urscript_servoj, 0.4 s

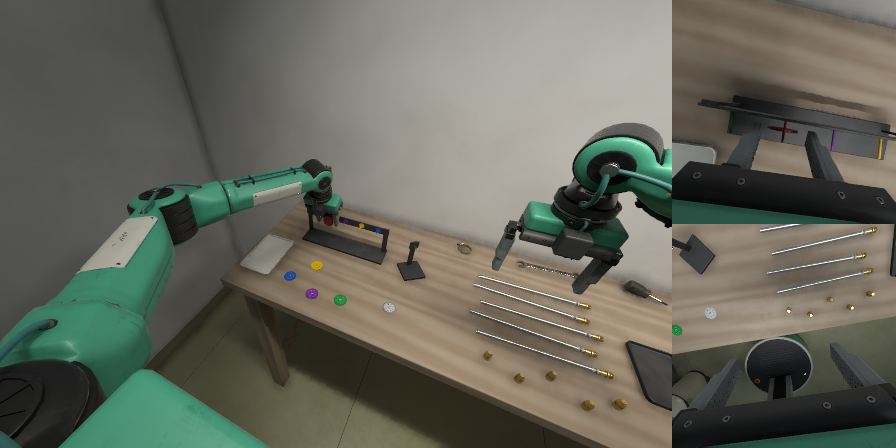R joints 99 37 -86 105 -80 98 -112, 554 -142 303, 0 0 -100, 0 -100 0, 110. L joints 77 44 -83 71 73 -69 30, 772 366 102, 31 0 -95, 2 -100 0, 54. Torso joints 646. Camera 135 37 649, 71 33 -62, 42 -91 0
servoj([1.7361, 0.6506, -1.4986, 1.8294, -1.4009, 1.7026, -1.9473]) # right
rq_move(0) # right
servoj([1.3434, 0.7681, -1.4514, 1.2401, 1.2713, -1.1986, 0.5216]) # left
rq_move(130) # left
set_torso([0.646])

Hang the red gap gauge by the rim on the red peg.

servoj([1.3952, 0.8767, -1.4173, 1.4478, 1.2792, -1.3065, 0.6012]) # left
